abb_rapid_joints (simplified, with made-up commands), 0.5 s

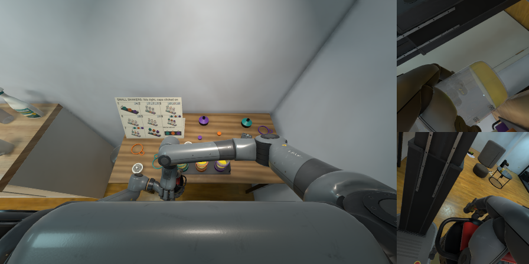R joints 47 13 -83 97 82 -80 -72, 236 105 991, -2 -11 -99, -96 29 -2, 96, tips 17 -22 117, 30 115 119, 6 115 121, -19 115 117. L joints -2 42 -60 63 -39 67 -55, 256 106 877, 46 -86 -23, 89 45 7, 50, tips 20 -10 122, 27 -81 123, 6 -72 127, -15 -77 121. Torso joints 915. Base. Head 0 58. Camera 119 1 1655, 53 0 -85, 0 -100 0
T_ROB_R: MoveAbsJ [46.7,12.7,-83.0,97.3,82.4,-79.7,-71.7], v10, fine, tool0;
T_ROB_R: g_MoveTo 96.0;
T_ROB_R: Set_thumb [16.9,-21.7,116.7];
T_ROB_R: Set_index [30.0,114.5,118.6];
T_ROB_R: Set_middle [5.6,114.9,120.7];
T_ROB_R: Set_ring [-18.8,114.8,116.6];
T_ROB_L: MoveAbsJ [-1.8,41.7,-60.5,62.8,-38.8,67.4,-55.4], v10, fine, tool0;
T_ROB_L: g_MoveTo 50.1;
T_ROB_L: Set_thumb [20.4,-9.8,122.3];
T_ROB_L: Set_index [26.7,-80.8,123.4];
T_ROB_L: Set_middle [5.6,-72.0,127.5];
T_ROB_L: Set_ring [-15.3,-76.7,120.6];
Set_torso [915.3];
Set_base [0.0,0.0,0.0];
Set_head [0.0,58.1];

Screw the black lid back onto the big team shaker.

T_ROB_R: MoveAbsJ [45.8,15.0,-83.5,99.8,82.0,-79.4,-71.5], v30, fine, tool0;
T_ROB_R: g_MoveTo 95.9;
T_ROB_R: Set_thumb [17.0,-22.1,116.8];
T_ROB_R: Set_index [27.8,93.9,124.6];
T_ROB_R: Set_middle [5.6,90.8,124.2];
T_ROB_R: Set_ring [-16.6,91.4,121.1];
T_ROB_L: MoveAbsJ [-1.8,42.0,-60.4,63.2,-38.8,67.3,-55.0], v10, fine, tool0;
T_ROB_L: g_MoveTo 35.2;
T_ROB_L: Set_thumb [19.8,-54.0,112.2];
T_ROB_L: Set_index [24.7,-60.9,121.5];
T_ROB_L: Set_middle [5.6,-44.1,118.0];
T_ROB_L: Set_ring [-15.3,-71.0,119.9];
Set_base [0.1,-0.1,0.0];
